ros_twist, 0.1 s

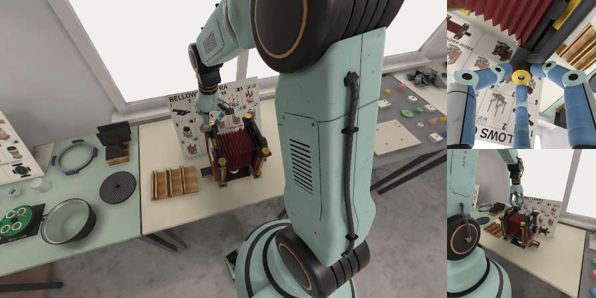R 471 4 260, 0 0 -100, 17 98 1, 29, tips 0 -23 146, 20 11 146, -19 11 146. Base. Camera 33 177 771, 50 -26 -83, -46 -89 0

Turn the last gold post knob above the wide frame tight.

twist: {linear: {x: 0.000, y: 0.000, z: 0.000}, angular: {x: 0.00, y: 0.00, z: 0.10}}
gripper: {position: 0.027}
thumb: {thumb_x: 0.000, thumb_y: 0.021, thumb_z: 0.000}
index: {index_x: -0.021, index_y: -0.012, index_z: 0.000}
middle: {middle_x: 0.016, middle_y: -0.013, middle_z: 0.000}
cmd_vel: {linear: {x: 0.000, y: 0.000}, angular: {z: 0.00}}
